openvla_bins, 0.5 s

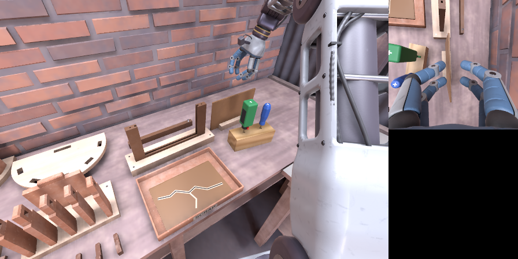R 183 -231 731, -34 70 63, -50 -70 51, 28, tips 18 -22 147, 18 22 147, -18 21 146, -18 -22 147. Base. Head -12 41. Camera 581, 0 -75 -66

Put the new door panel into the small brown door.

133 127 136 128 128 128 57 128 128 128 128 128 128 128 128 128 128 128 128 128 128 128 128 128
